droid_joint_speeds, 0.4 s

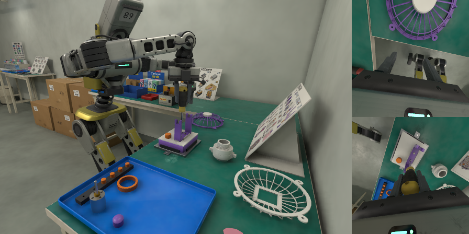R joints 100 22 -85 77 97 -100 -74, 502 -88 212, 0 1 -100, 76 65 1, 33. L joints 81 68 -82 124 -93 92 55, 357 265 98, 0 0 -100, -1 -100 0, 70. Torso joints 323. Base. Camera 819 -695 375, -47 82 -33, 86 50 3

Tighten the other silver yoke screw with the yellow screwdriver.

[-0.04, -0.01, 0.06, -0.02, -0.04, -0.04, -1.96, 1.00, 0.00, 0.00, 0.00, 0.00, 0.00, 0.00, 0.00, 0.36, 0.000, 0.000, 0.000, 0.000]
